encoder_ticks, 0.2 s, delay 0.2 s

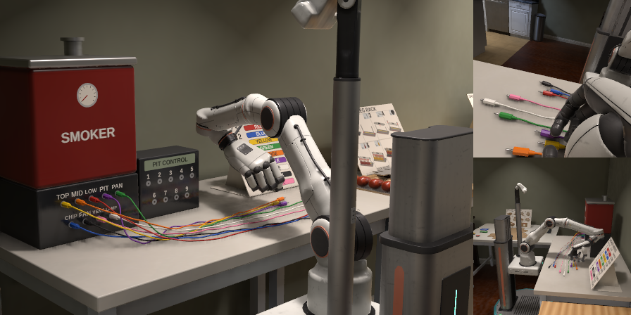R joints 14 38 66 -95 157 110, 533 -264 39, -13 -41 -90, -99 13 8, 5, tips 24 47 154, 25 86 157, 9 61 105, -14 57 94, -31 55 85. Torso joints 349. Base. Camera -844 1197 522, 71 -68 -18, -69 -72 0
2204,2478,2798,966,3834,3301,5,24,47,154,25,86,157,9,61,105,-14,57,94,-31,55,85,349,0,0,2048

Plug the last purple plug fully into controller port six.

2203,2465,2839,1041,3751,3390,6,24,47,154,25,86,156,9,62,105,-14,57,94,-30,55,85,350,0,0,2048
